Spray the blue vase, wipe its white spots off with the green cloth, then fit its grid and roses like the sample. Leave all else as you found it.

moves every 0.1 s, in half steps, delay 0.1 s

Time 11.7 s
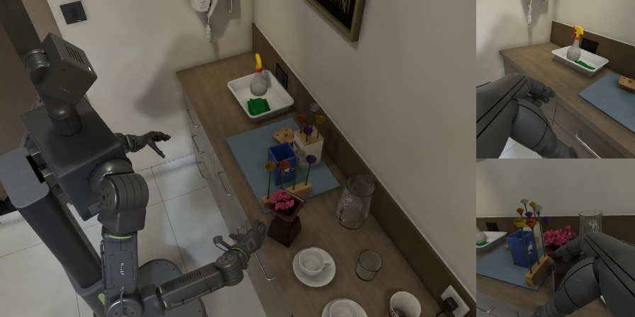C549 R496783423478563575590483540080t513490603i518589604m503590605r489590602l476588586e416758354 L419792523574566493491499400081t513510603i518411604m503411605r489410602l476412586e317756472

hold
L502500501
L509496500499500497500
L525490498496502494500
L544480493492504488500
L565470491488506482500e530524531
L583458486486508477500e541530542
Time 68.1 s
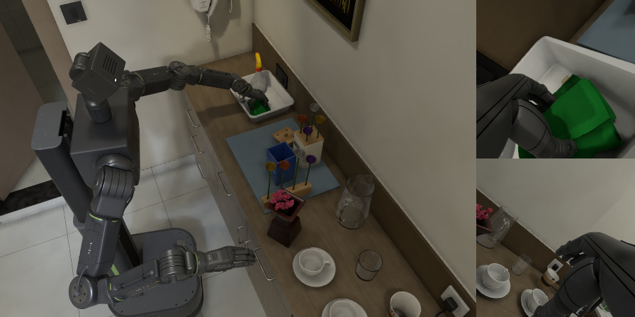C549 R490768388551585513582447520080t513490603i518589604m503590605r489590602l476588586e383778374 L515836620505600501403505476040t512490604i517438605m504437605r490437602l477433592e430759589

Lt500495500i500504500m500505500r500505500l500505500
L498504499t500495500i500504500m500505500r500505500l500505500
Lt501495500i500504500m500505500r500505500l500505500
Lt501495500i500504500m500505500r500505500l500505500
Lt501495500i500505500m500506500r500505500l500505500
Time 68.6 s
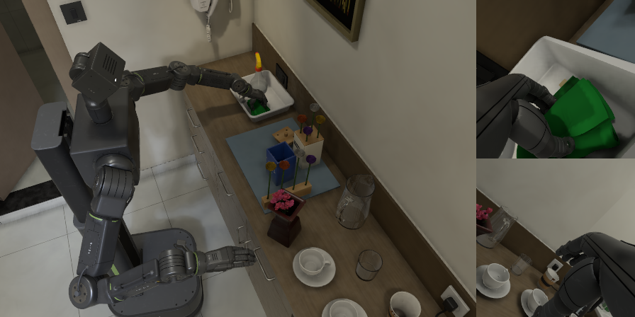C549 R490768388551585513582447520080t513490603i518589604m503590605r489590602l476588586e383778374 L515836620505600501403505476031t512487604i517443605m504443606r490444602l477442592e430759589

Lt501494500i500505500m500506499r500505500l500505500
Lt500499500i500505500m500506499r500506500l500505500
Li500506499m500506499r500506500l500505500
Li500507500m500506500r500506500l500505500
Lm500506500r500506499l500505500
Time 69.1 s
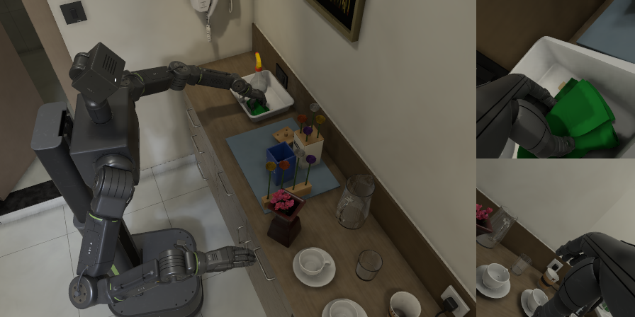C549 R490768388551585513582447520080t513490603i518589604m503590605r489590602l476588586e383778374 L515836620505600501403505476026t512487604i517448606m504449606r489451603l477449592e430759589

L498504499i500506499m500506499r500507499l500505500
Li500508499m500507499r500506499l500505500
Lt501497500i500508499m500507499r500506500l501505500
Lm500507499l501505500
Lt501494500m500504499
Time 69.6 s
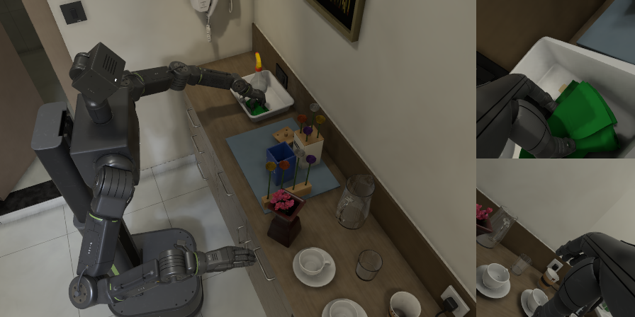C549 R490768388551585513582447520080t513490603i518589604m503590605r489590602l476588586e383778374 L515836620505600501403505476022t512489604i518454606m503455607r489458603l476457592e430759589

Lt502479497i499510496m500505497
Lt503465491i498517492m501509494
Lt505456485i498522489m501512493
L498502499t505458484
L498504499t505458483i497522488m501514493
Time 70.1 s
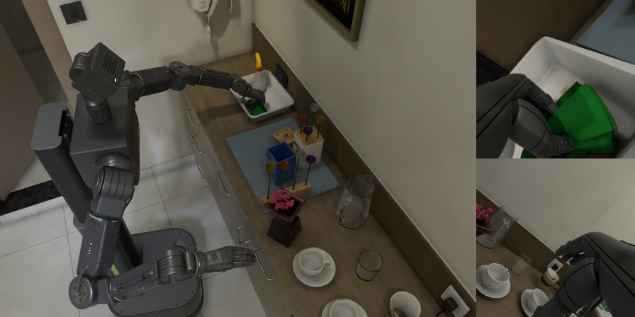C549 R490768388551585513582447520080t513490603i518589604m503590605r489590602l476588586e383778374 L515836620505600501403505476015t512486604i518458605m504457606r489460603l477460592e430759589

hold
L497504501t506458483m500515493
hold
Lt506457482i497523487
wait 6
L497502501
hold
L497504501
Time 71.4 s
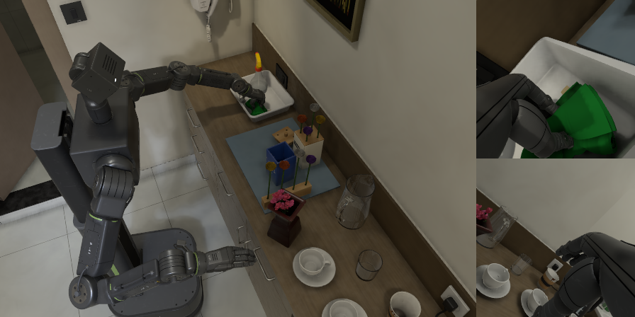C549 R490768388551585513582447520080t513490603i518589604m503590605r489590602l476588586e383778374 L515836620505600501403505476014t511484604i518458605m503458607r489459603l477460592e430759589

hold
hold
hold
L498504499
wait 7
L497474501500502500500
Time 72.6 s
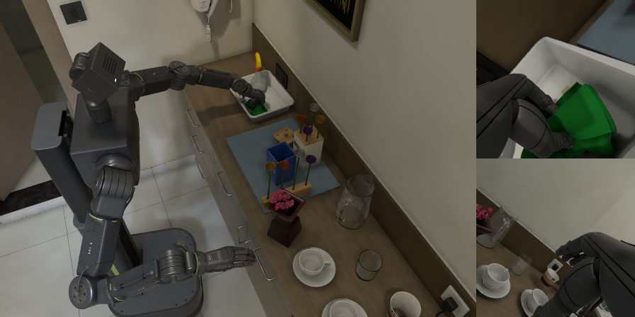C549 R490768388551585513582447520080t513490603i518589604m503590605r489590602l476588586e383778374 L515836620505600501403505476014t511484604i518458605m503458607r489459603l477460592e430759590

L497444501
L497416501
L496400500t506457482
L495394496
L496394489499500497500
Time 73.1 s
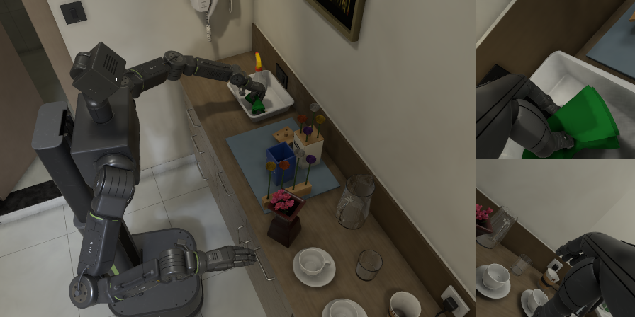C549 R490768388551585513582447521080t513490603i518589604m503590605r489590602l476588586e383778374 L515823621505600502403505477013t512484604i518458605m503458607r489459604l477460592e426751596

L497400466501500492500
L498408438505500485500
L499420406506500476500
L501430383506500470500
L503438368506500466500
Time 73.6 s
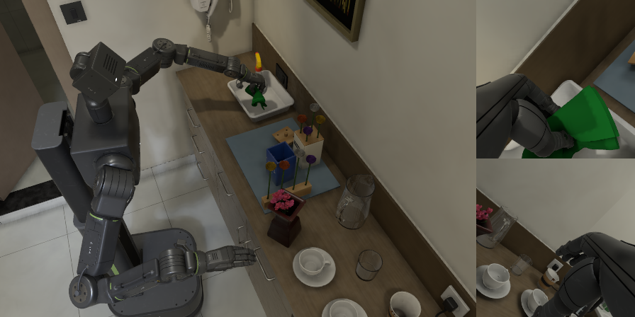C549 R490768388551585513582447521080t513490603i518589604m503590605r489590602l476588586e383778374 L515805611513599504404514477013t512483604i518458606m503457608r489459604l477460592e417741603

L503444362507500464500e480508506
L505450358507500464500m502516491
L505452358508500462500
L506456356508500462500t506458482
L506460356508500462500
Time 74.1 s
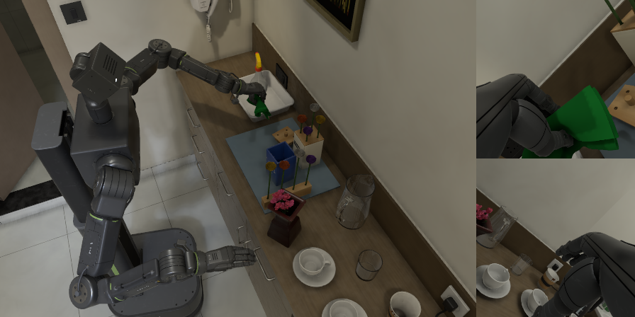C549 R490768388551585513582447520080t513490603i518589604m503590605r489590602l476588586e384778374 L516794583536593510410537479013t511482604i518457606m502456608r488459604l477460592e412743605

L505468354508500462500e546544470
L505474354508500462500
L503480353508500462500
L503484353508500462500
L504488351509500460500
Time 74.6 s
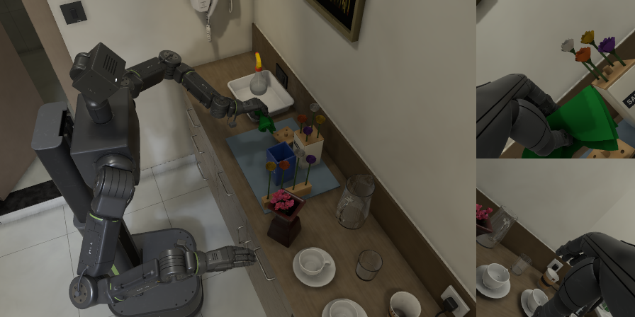C549 R490768388551585513582447520080t513490603i518589604m503590605r489590602l476588586e384778374 L518788554558580515422560481013t511481604i518457606m502456609r488458604l477460592e421752599

L505494352509500460500e561588409
L505500352510500461500e547606392
L504506356510500463500e530616380
L500508374508498466500e512610383
L501508398506498472500e498592394
